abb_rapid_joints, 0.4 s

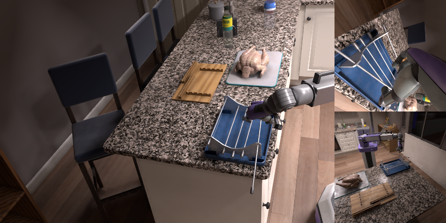R joints -60 100 180 -41 -89 29, 490 516 180, 8 -49 -87, 95 30 -7, 32, tips 15 12 111, 15 82 111, 6 36 87, -9 31 78, -18 32 70. Torso joints 672. Base. Camera 28 1486 1072, 57 -57 -59, -77 -61 -16
MoveAbsJ [-60.5,99.5,180.0,-41.4,-89.5,28.8], vmax, fine, tool0;
g_MoveTo 32.1;
Set_thumb [15.4,12.3,110.8];
Set_index [15.0,82.4,111.3];
Set_middle [5.9,36.3,87.0];
Set_ring [-8.5,31.4,78.1];
Set_little [-18.3,32.3,70.1];
Set_torso [672.5];
Set_base [0.0,0.0,0.0];

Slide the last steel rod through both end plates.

MoveAbsJ [-57.6,98.1,183.8,-35.9,-92.1,29.1], vmax, fine, tool0;
g_MoveTo 10.4;
Set_thumb [17.1,27.6,104.3];
Set_index [17.5,67.1,105.3];
Set_middle [5.9,36.2,86.8];
Set_ring [-8.6,31.3,77.5];
Set_little [-17.9,32.4,70.5];
Set_base [0.1,0.0,0.0];
